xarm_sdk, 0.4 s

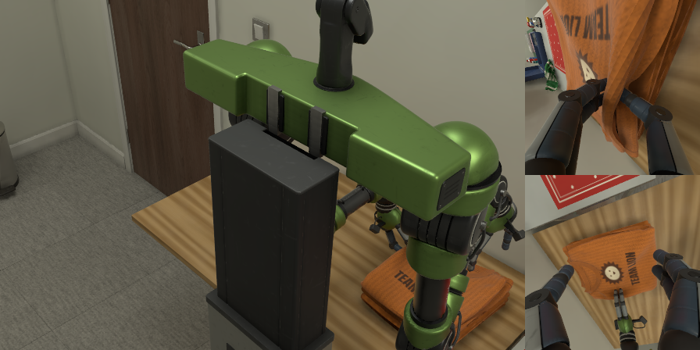R 461 -160 1067, 0 0 -100, -97 23 0, 110, tips 0 -64 145, 12 63 147, -12 63 147. L 509 74 880, -4 -73 -69, 4 68 -73, 3, tips 0 12 146, 12 -8 148, -12 -9 148. Base. Camera -716 -625 2109, 56 60 -58, 73 -68 0
right.set_servo_cartesian([461.0, -159.9, 1067.3, -180.0, -0.2, -103.1])
right.set_gripper_position(739)
right.move_thumb(0.0, -63.7, 145.3)
right.move_index(11.5, 62.6, 146.9)
right.move_middle(-11.5, 63.3, 146.7)
left.set_servo_cartesian([509.4, 74.4, 880.0, -133.3, 0.1, 176.9])
left.set_gripper_position(23)
left.move_thumb(0.0, 12.1, 145.9)
left.move_index(11.5, -8.0, 148.2)
left.move_middle(-11.5, -8.8, 147.8)
base.move(0.0, 0.0, 0.0)

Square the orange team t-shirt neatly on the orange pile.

right.set_servo_cartesian([460.9, -159.9, 1067.3, -180.0, -0.2, -103.1])
right.move_thumb(0.0, -63.9, 145.9)
right.move_index(11.5, 62.5, 146.8)
right.move_middle(-11.5, 63.5, 146.5)
left.set_servo_cartesian([509.8, 83.2, 880.8, -132.4, 0.1, 176.9])
left.set_gripper_position(0)
left.move_thumb(0.0, -9.8, 135.2)
left.move_index(11.5, 10.8, 139.3)
left.move_middle(-11.5, 9.8, 139.0)
